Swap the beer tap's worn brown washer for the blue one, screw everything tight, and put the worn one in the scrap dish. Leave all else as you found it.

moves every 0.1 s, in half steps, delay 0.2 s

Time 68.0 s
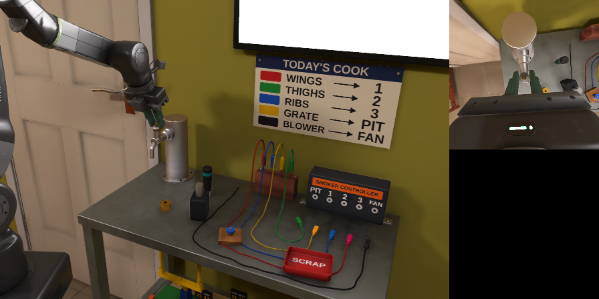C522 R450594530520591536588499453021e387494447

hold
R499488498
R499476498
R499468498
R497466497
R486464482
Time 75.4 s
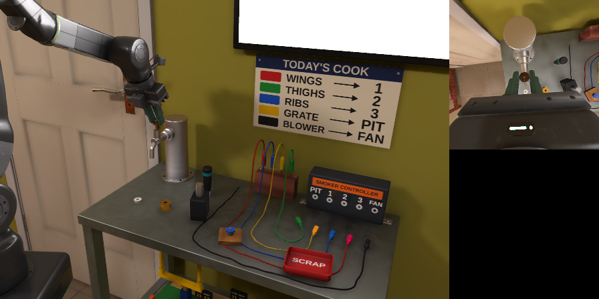C522 R450590530519591537588501453021e386494445

R555478448499514498500
R571492434499518498500
R576500424499520498500
R578502424499520496500
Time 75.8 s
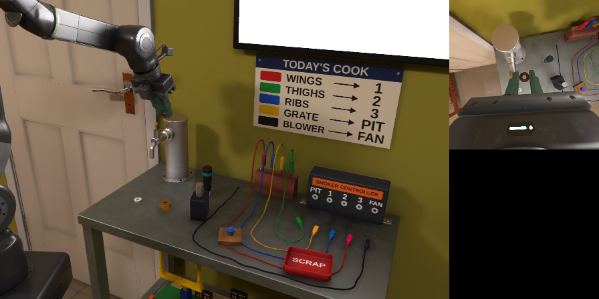C522 R459583521523590536584500446021e385493441

R578504424497520497500
R579510426497520497500
R577516426499520498500
R575522427499520498500
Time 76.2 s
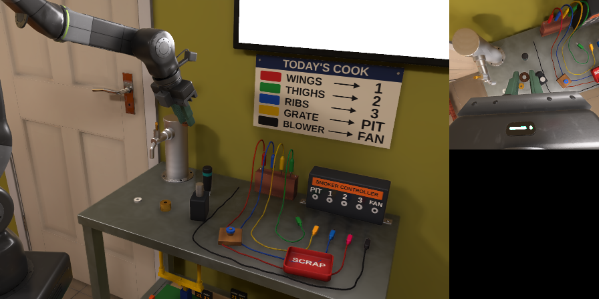C522 R476584505529590531575498434021e389493439

R575528427499520498500
R574532429499520496500
R572536430499520498500
R569540433499520498500
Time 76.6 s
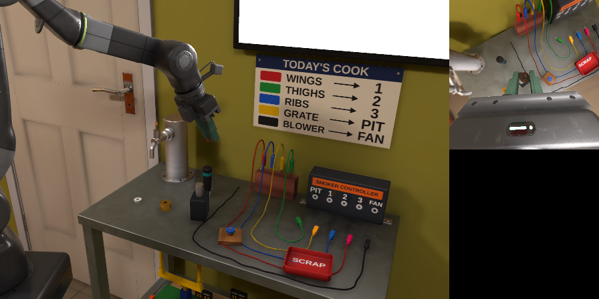C522 R493589490534590526565497424021e396494440

R569544433499520498500
R569546433499520498500
R568546431499520498500
R569546433499520498500
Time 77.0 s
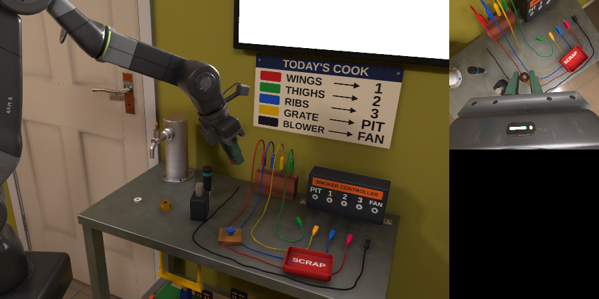C522 R508599475539590521553497415021e408497441

R567546434502518499500
R567544434502518499500
R568544431502520499500
R569544433502520499500
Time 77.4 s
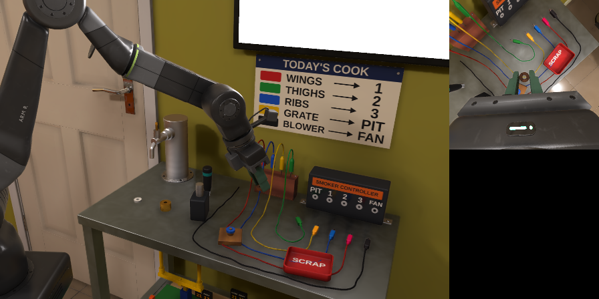C522 R525610459542590515539498408021e425505441

R567546434501520497500
R567546434501520497500
R563546437502518499500
R557546443502516499500
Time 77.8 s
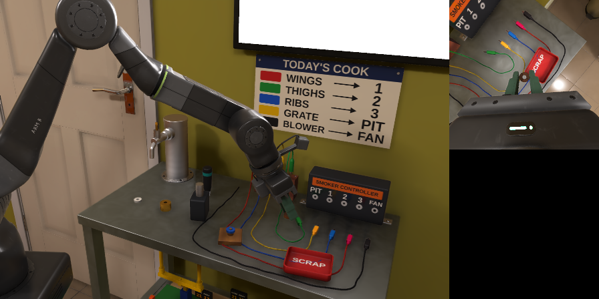C522 R539619446544589511527499404021e436511439

R536542463502512499500
R515536482
R501522497
R498510501
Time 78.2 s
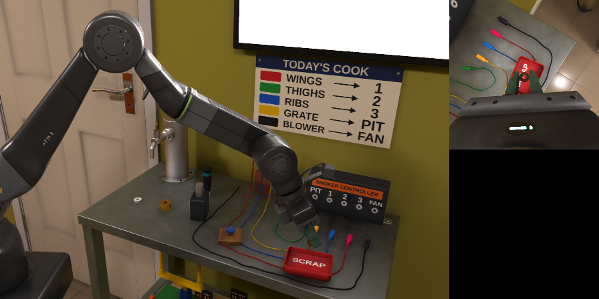C522 R549629436544589508517501401021e448520436

R498502501
hold
hold
hold
hold
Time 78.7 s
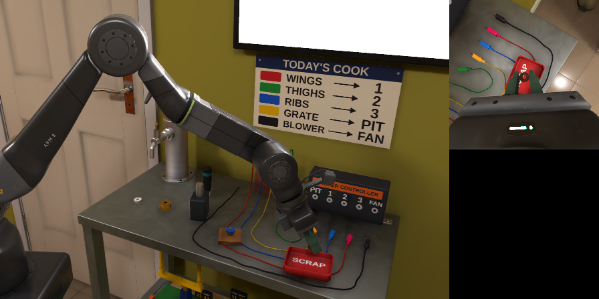C522 R549631436545589508517500401021e450522436

R497498503
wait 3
R492524503
R484546503
R486550502499500498500
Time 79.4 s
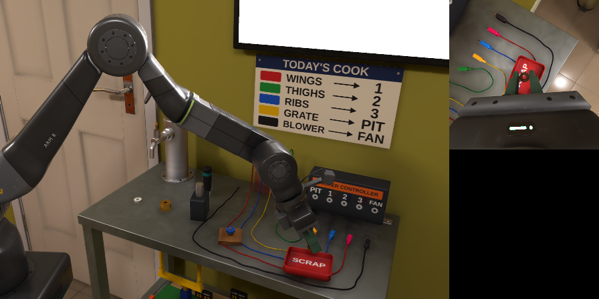C522 R549631436545589508517500401021e450522436

R494538500
R498528501
R498516501
hold
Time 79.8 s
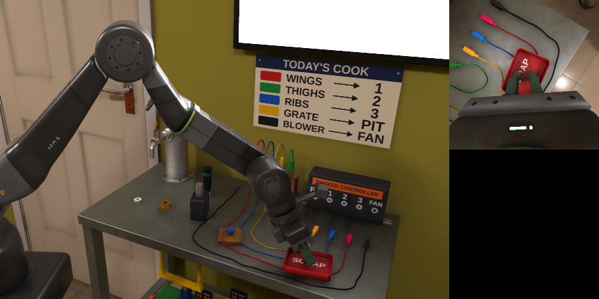C522 R547641436545589508517500401021e453525437

hold
R498500501498500501510
R498500501498500501509
hold
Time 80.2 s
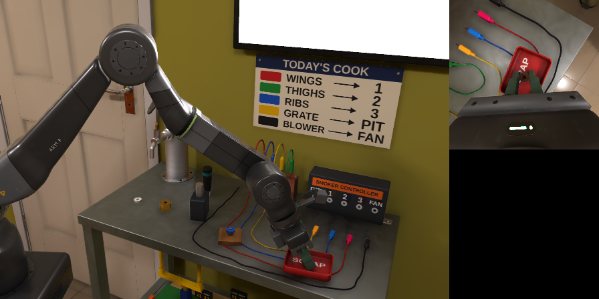C522 R547643436545589508517500401021e454526437

hold
hold
hold
hold
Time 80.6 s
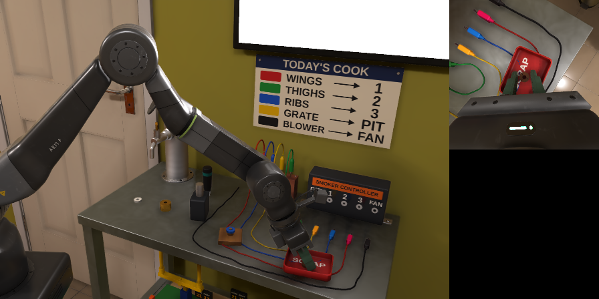C522 R547643436545589507517499401030e454527437

hold
R498476501
R496452501502498499504
R479442513501496502500
R458450526499494503500
R436462542499490503500
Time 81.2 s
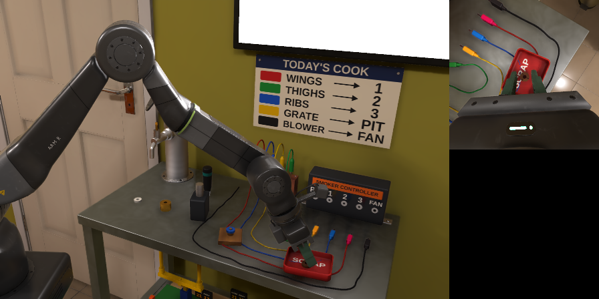C522 R547638437545589508517500402030e451524437

R421474549499486503500
R413480556499484504500
R413480556499484504500
R413480554499486504500
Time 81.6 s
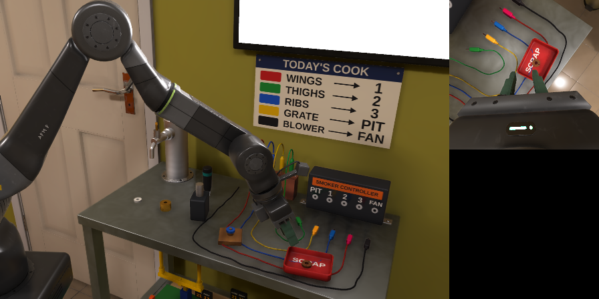C522 R535630445543590510524499403034e441515439

R413482554499486504500
R416488553499486504500
R425494548499486504500
R451508531
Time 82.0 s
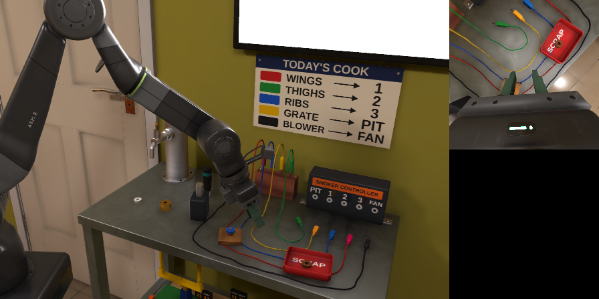C522 R514626458538591514536499407034e425505443

R477520514501496502500
R493518504
R498508501
R498502501
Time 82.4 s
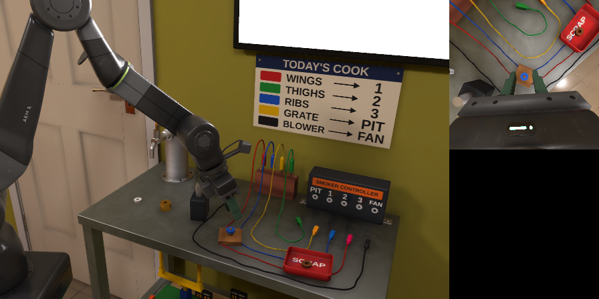C522 R505628463536592516541500409034e423505445

hold
hold
R497500499
hold
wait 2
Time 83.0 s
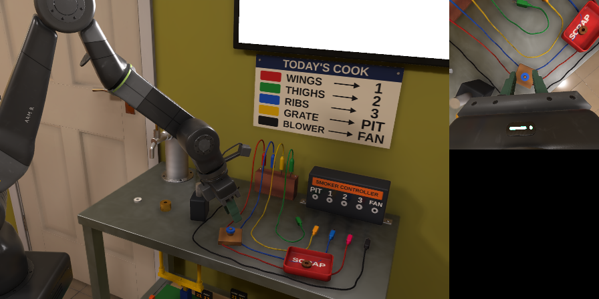C522 R505629464536592516541500409034e424505445

R495518497
R492536496500502500500
R495538497
R497530499
R497520499
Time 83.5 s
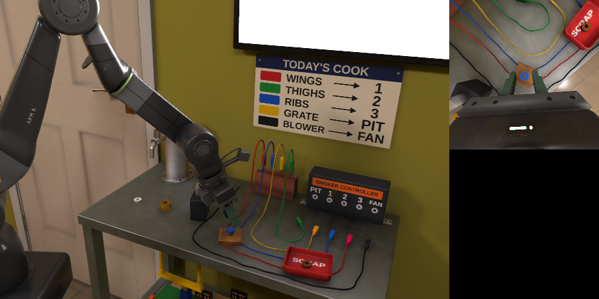C522 R504633463536592516541500409034e426507446

R498508501
R498502501
hold
hold
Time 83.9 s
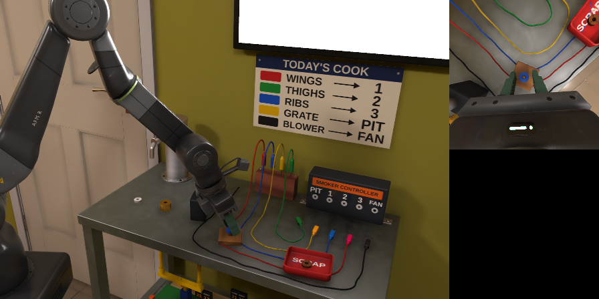C522 R504638463536592516540500409034e429509447

hold
hold
R497498499500500500483
hold
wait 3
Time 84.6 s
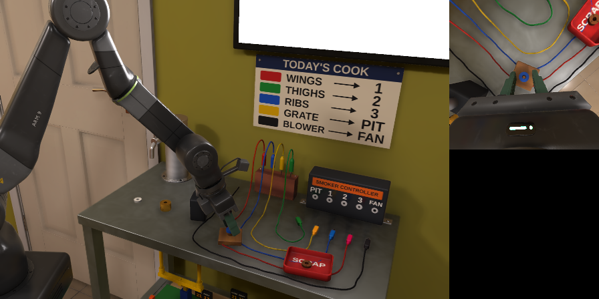C522 R504638463536592516540500409032e429509447

hold
R498500501500500500495
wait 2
R498484501
R497466503
R489448512500496500500
R480436523500492500500
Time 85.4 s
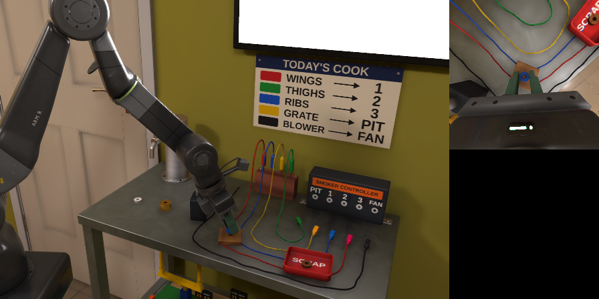C522 R504637463535592516540500409021e428508447

R466428543499486498500
R452426558499482498500
R445426564500480500500
R445426564500478500500
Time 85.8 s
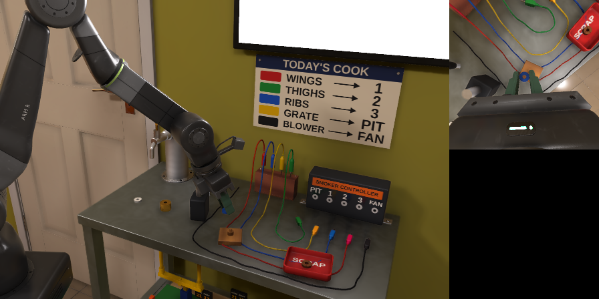C522 R499622470535592518547499412021e414500445

R446428566500478500500
R444428567500480500500
R445426564500480500500
R445426564502478499500
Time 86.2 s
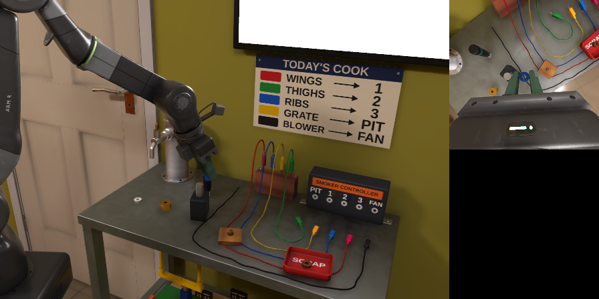C522 R489608482533592522559499419021e403496443

R442432567502478499500
R441436570500478500500
R438442573500478500500
R435450578503478501500
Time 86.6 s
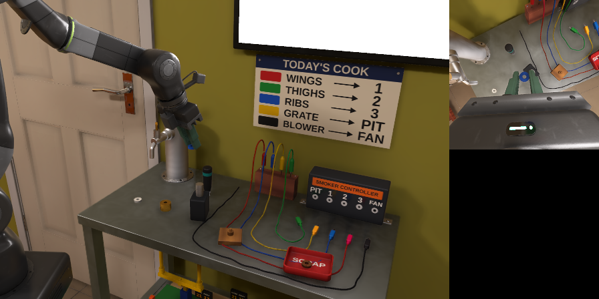C522 R477593496529592527571499429021e391493439

R432466581503478501500
R431480584503478501500
R429494585503480501500
R433508577503482501500
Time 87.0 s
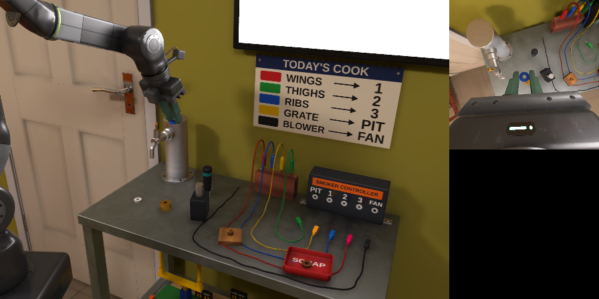C522 R463583513524592532581499442021e386492438

R456522550503488501500
R480530523
R496524506500498500500
R497514499
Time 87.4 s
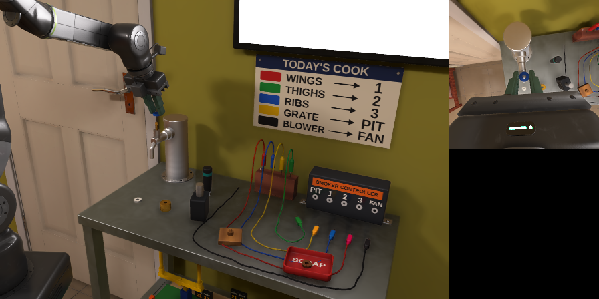C522 R450584529520591536588500452021e385493442

hold
hold
hold
R500498500
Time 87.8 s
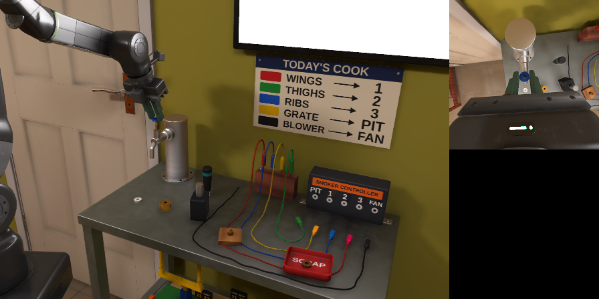C522 R450588529519591536588500453021e386493444

hold
R500504500
R500510500
R500514500
R500514500
R499518498
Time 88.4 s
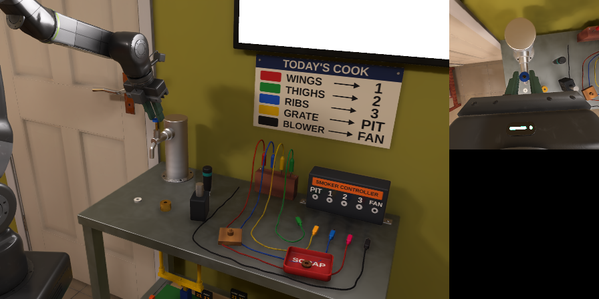C522 R450589530519591536588500453021e386493445

R499524498
R500528500
R500526500
R500520500
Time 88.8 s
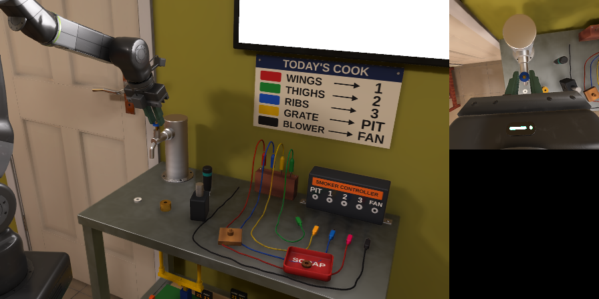C522 R450592529519591536588500453021e387494446

R499512498
hold
hold
hold
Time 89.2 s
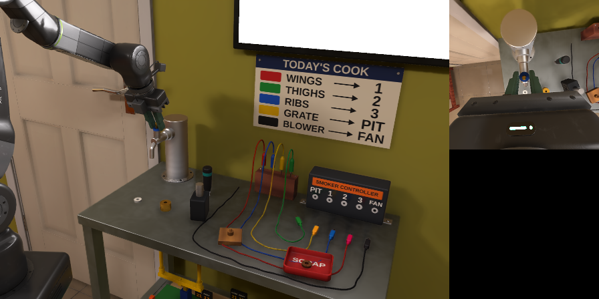C522 R450595530519591536588500453021e388494448

hold
hold
R499506498
R499502498500500500513
R499500498
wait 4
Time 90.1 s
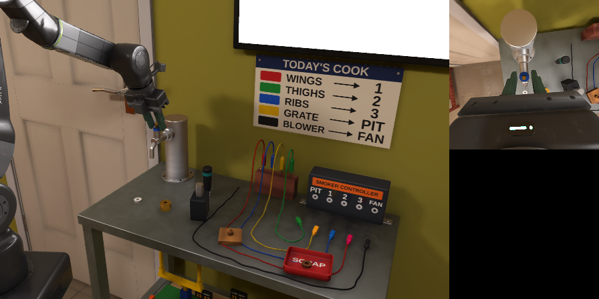C522 R450595530519591536588500453034e387494447

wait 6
R499470498
R496444495
R484442478
R470462461499500503500
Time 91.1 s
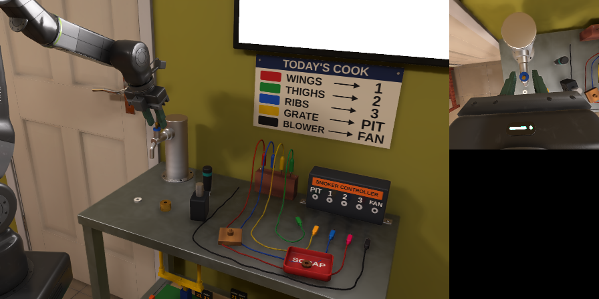C522 R450591529519591536588500453034e387494446

R462502447
R461542445
R467574456498498501500
R475588468
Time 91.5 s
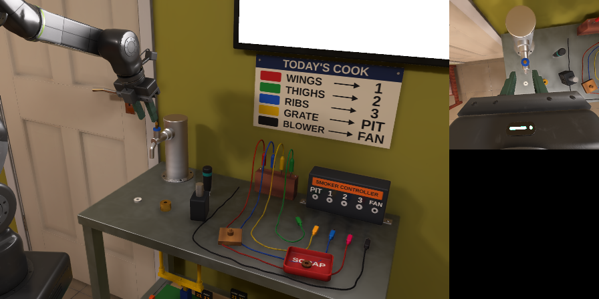C522 R444587521518591536588501453034e382492437

R482596477
R485596480
R487596481498498501500
R488594483
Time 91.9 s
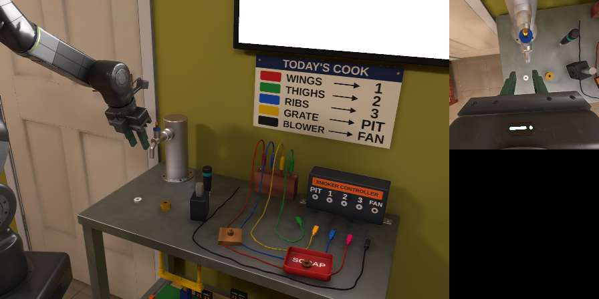C522 R439607514518592536589501454034e382492439

R489590485
R489582487
R493562492
R497540497
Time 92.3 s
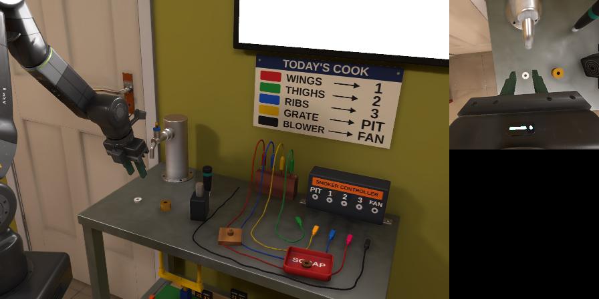C522 R437627511517592535589500455034e389495452

R499520498
R499508498
hold
hold
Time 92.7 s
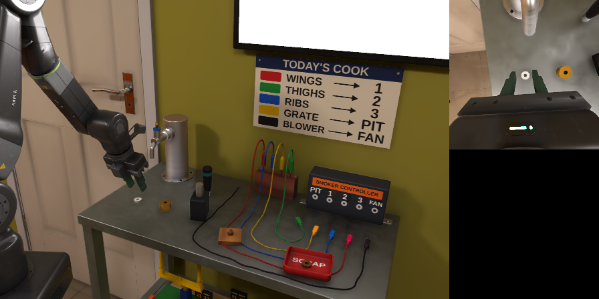C522 R436635510517592535589500455034e393499460

hold
R500500500
hold
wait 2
R499518498
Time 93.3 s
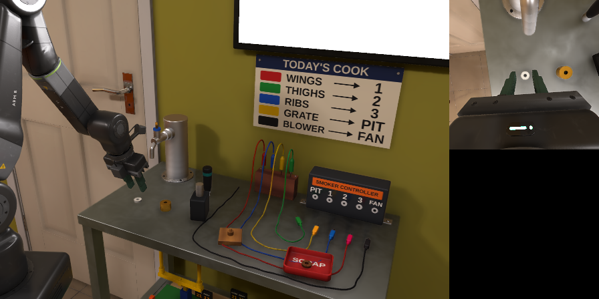C522 R436635510517592535589500455034e393499461

R499534498497500499500
R502538499
R500530500
R499520498
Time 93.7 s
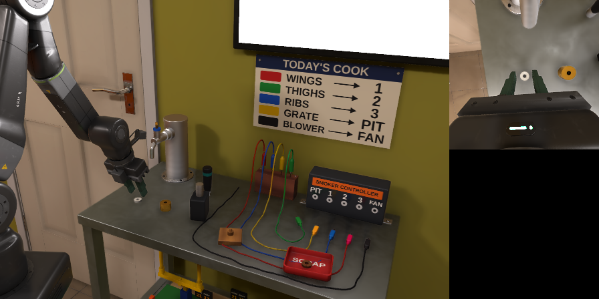C522 R436640510518592534589500455034e395501465

R497508499
R499502498
R499500498
hold
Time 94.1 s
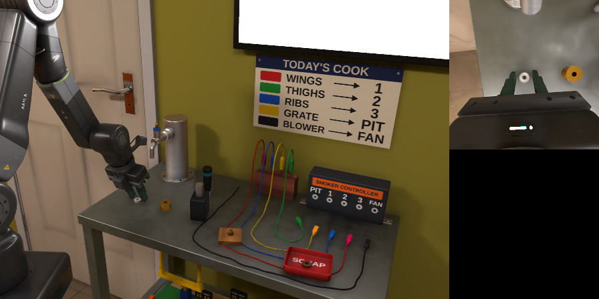C522 R437643510518592534589500455034e398504470

hold
hold
R497498499502500499485
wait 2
R500500500
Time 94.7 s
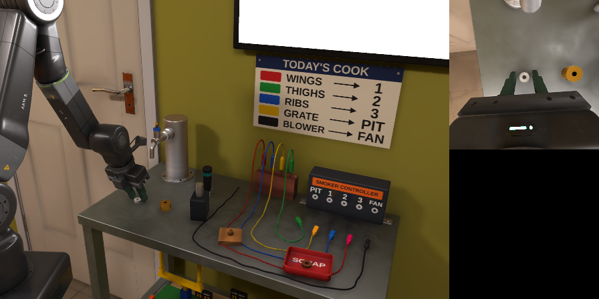C522 R436644510518592535589500455034e398504470

hold
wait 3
R499492498
R499480498
R500458500
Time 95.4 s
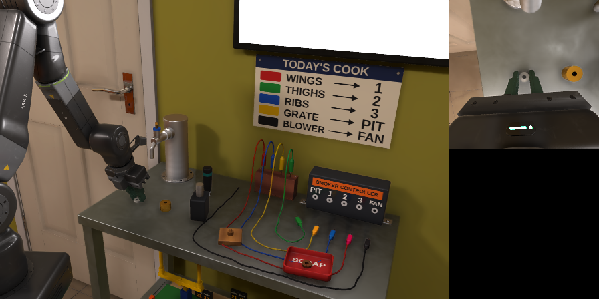C522 R437643510518592535589500455021e398504470

R501436502
R501414502
R501400504
R503396503
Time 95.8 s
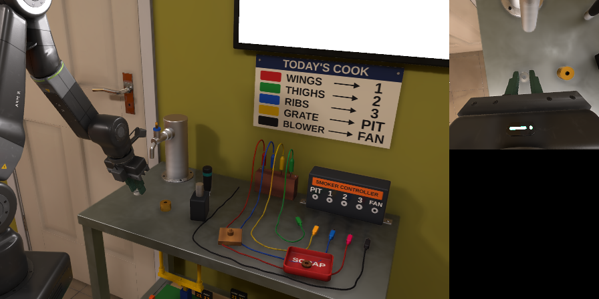C522 R437635510518592535589500455021e394500462

R504396505503500501500
R504396505
R504396507502502499500
R508396512
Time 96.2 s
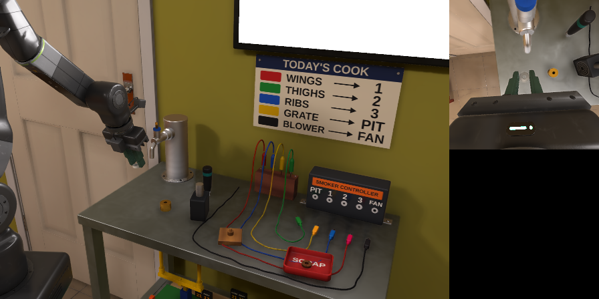C522 R437613511518592535589500455021e384493443

R513400519
R525412536
R534430552502500499500
R543466568
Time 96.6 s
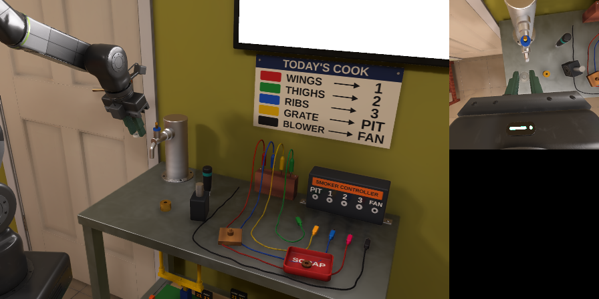C522 R439591514518591536589500454021e378491431

R546500569501502497500
R533524548
R513528519
R501520502
